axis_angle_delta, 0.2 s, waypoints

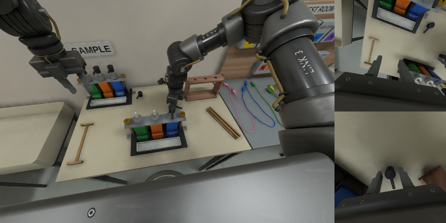R 503 -106 826, 0 0 -100, 87 -49 0, 45. L 469 253 1036, 0 1 -100, 10 -100 -1, 45. Base. Camera 123 -11 1316, 58 -9 -81, -15 -99 0

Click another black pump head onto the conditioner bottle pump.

right position: 0.0 0.0 -0.5; rotation: 0.25 -0.97 -0.01 0.5
left position: 0.0 -0.1 0.0; rotation: -0.92 0.38 -0.12 0.4
base: 0.0 0.0 0.0
